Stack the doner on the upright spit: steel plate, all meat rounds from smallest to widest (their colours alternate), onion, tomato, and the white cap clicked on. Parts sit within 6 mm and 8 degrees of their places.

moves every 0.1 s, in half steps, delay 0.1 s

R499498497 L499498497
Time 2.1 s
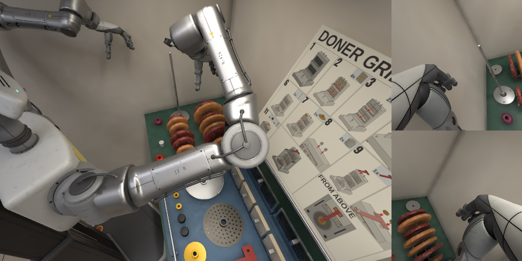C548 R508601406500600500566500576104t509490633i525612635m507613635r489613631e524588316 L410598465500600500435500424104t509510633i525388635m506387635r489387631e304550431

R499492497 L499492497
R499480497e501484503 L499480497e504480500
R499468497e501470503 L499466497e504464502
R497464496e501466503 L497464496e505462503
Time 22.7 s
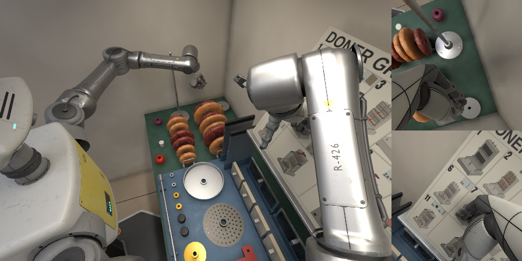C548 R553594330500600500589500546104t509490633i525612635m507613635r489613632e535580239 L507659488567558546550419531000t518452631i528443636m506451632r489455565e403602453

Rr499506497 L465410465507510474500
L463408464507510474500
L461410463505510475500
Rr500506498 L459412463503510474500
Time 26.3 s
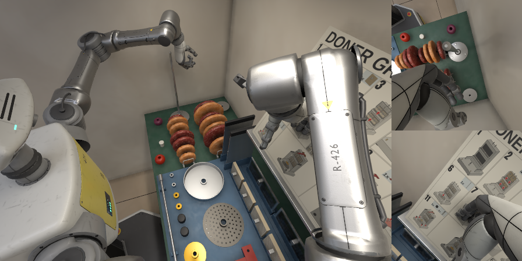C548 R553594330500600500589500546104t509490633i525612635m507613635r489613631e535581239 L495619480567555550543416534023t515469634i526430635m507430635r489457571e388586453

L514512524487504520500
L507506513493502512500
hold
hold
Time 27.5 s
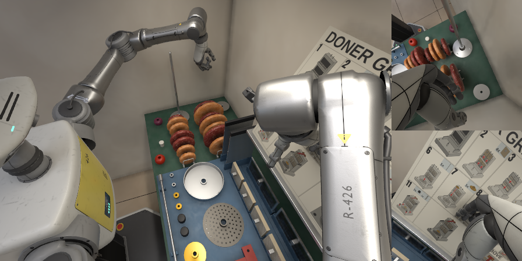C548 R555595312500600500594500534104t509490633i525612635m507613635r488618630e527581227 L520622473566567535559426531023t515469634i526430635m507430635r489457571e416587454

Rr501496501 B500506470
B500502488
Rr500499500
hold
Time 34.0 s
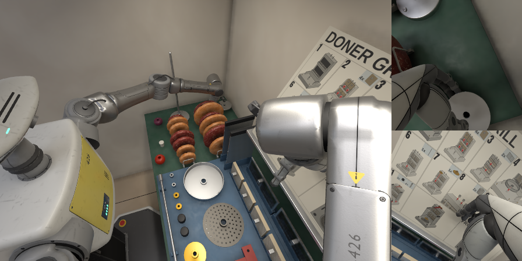C548 R554595302500600500596500527104t509490633i525612635m507613635r489613631e519581217 L536712496563568536560427534050t513482634i525416635m507414636r489457571e450632441

L498498495m500499501
L504498500
L511498504
L513496505m499499500
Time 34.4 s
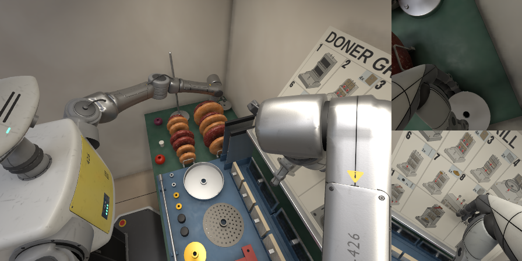C548 R554594302500600500596500527104t509490633i525612635m507613635r489613631e519581217 L537712496563568538558426535050t513482634i526417635m507415636r489457571e449632442

L511496504
L507496504i500501500m500500499
L503496499m500500499
hold
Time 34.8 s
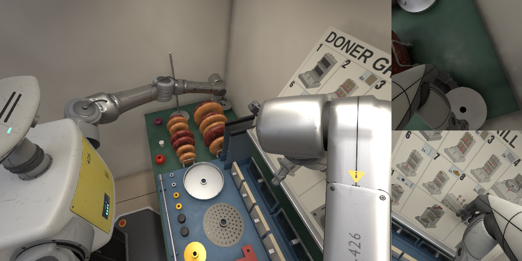C548 R555595302500600500596500527104t509490633i525612635m507613635r489613631e519581217 L539712497563568538558426535050t513482634i526416635m506416636r489457571e455632437

hold
hold
L494498494t500498500i500501500m500503500
L492498493t500493499i500503500r500500499
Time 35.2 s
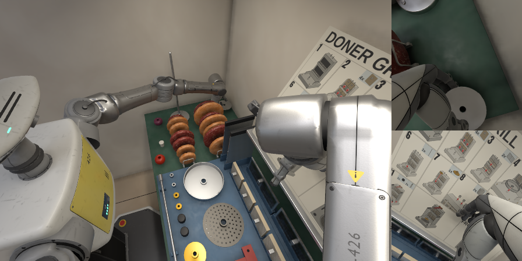C548 R554594302500600500596500527104t509490633i525612635m507613635r489613631e518581217 L540712497563567538558426535050t513482634i526416635m506416635r489457571e456633437

L489500494t501480496i499510499m500508498r500500497
L489500494t502476494i499512498m500510497
L490498492t502471491i498516497m500513496r500500497
L493498492t501481493i499511497r500500497
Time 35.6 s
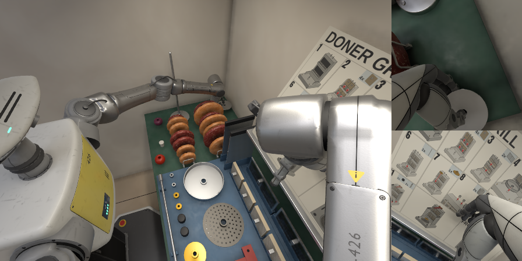C548 R554594302500600500596500527104t509490633i525612635m507613635r489613631e518581217 L538713496563567538558426534020t517462630i525425634m506425633r489457569e453633439

L492498493t499490496r500500497
L490498492t497502501i500501500m500501500r500500497
L489498494t497499500i500502499m500502499r500499497
L492500493t497500500i500501500m500501500r500499497
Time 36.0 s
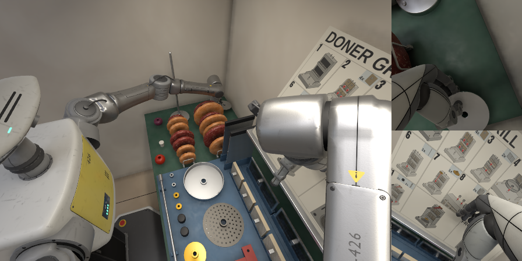C548 R555595302500600500596500527104t509490633i525612635m507613635r489613631e518581217 L537714496563567538558426534003t519450627i524432633m506431632r489456565e450633441

L494498494t499490497i499511498m500511498r500499497
Lt499493499i499509499m500509499r500499497
Lt498496500i500508499
Lt499492497i500509498m500507498r500499499
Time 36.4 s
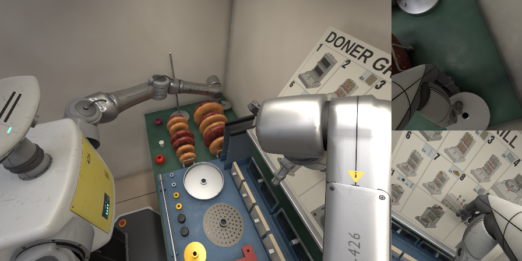C548 R554594302500600500596500527104t509490633i525612635m507613635r489613631e518581217 L537714495563567538558426534000t519450628i524435634m507434633r489455561e449633442

Lt501480490i499514495m499512495r500499500
Lt502478488i498515494r500499500
Lt502476488i497516494m499514494
Lt502476487i497517493m499515493
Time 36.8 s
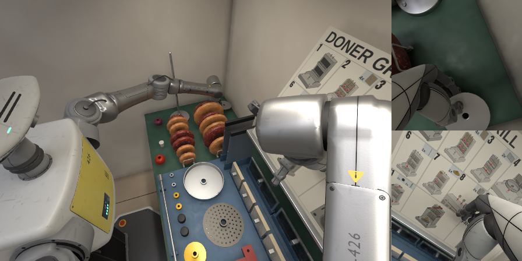C548 R554594302500600500596500527104t509490633i525612635m507613635r489613631e518581217 L537714495564567538558426534000t519450628i525436634m506435633r489454561e449633442

Lt502476487i497518493
Lt502476487m500516493
L496496498t502476487
L496480498t502476486m500515493
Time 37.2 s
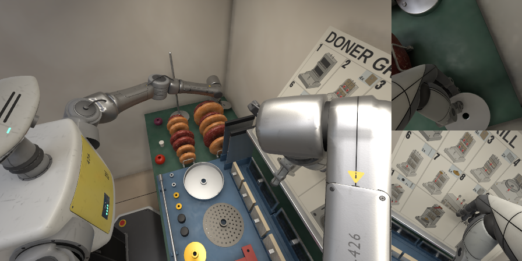C548 R554594302500600500596500527104t509490633i525612635m507613635r489613631e518581217 L537714495564567538558426534000t519449629i524436634m507436634r489454561e449633442

L497462496t502476486
L492444493t502476486e485466519
L485430490t503474485i499520493m499515493
L478412486t503473484
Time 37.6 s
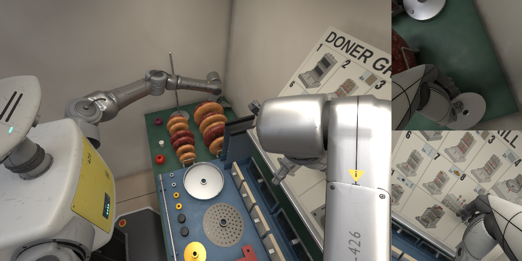C548 R555595303500600500596500527104t509490633i525612635m507613635r489613631e518581217 L536706495563567538558426534000t519450629i523436634m506438633r489454561e446628445

L476400482501500498500t503473484
L477394480503500495500t503472484i496518493
L480394478506502489500t503471483
L481396476508502486500t504471483
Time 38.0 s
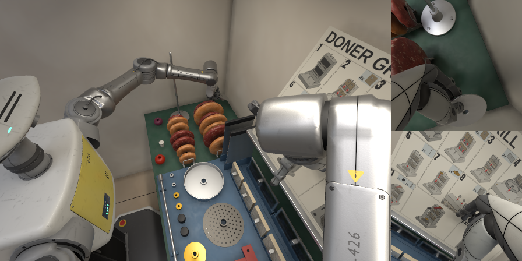C548 R554594302500600500596500527104t509490633i525612635m507613635r489613631e518581217 L531685491565565539556424533000t519451630i525437635m507437634r489454561e434617453

L481396476509502484500t504471483i497518492e448446519
L484396475510502482500t504471483
L484394475510502482500t504471483
L482396474510502482500t504471483
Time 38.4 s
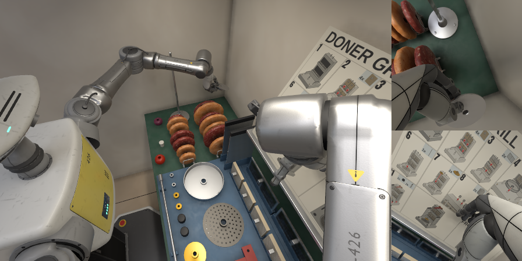C548 R554594303500600500596500527104t509490633i525612635m507613635r489613631e519581217 L528664487572555543547416527000t519451630i524437635m507437634r489454561e421605458

L483396477511502483500t504471483
L483396477511502483500t504471482
L485396478511502483500t504471482
L485398478510500485500t504471482
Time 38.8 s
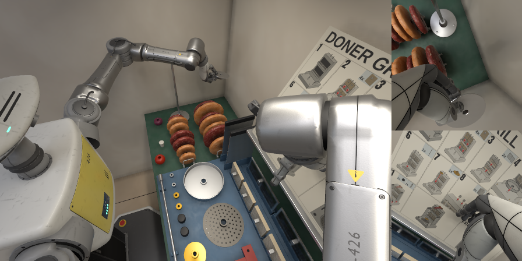C548 R554595303500600500596500527104t509490633i525612635m507613635r489613631e519581217 L525641482578542546537409520000t519450630i524437635m507437634r489454561e411596459

L485398478512498486500t504471482
L484396480512498486500t504471482
L485396482515498485500t504471482
L484398487517496486500t504471482
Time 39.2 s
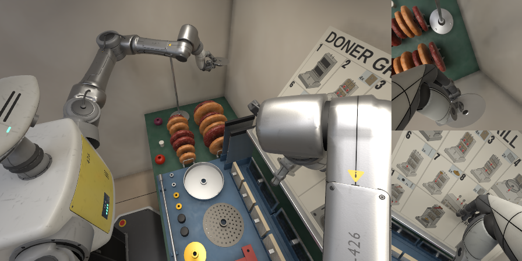C548 R554595302500600500596500527104t509490633i525612635m507613635r489613631e519581217 L522619479581530550528405512000t519450630i524437635m507437634r489454561e404589459

L483398489518494487500t504471482m499514493
L480400487519494486500t504471482
L477404483521498482500t504471482
L476418485521500482500t504471482
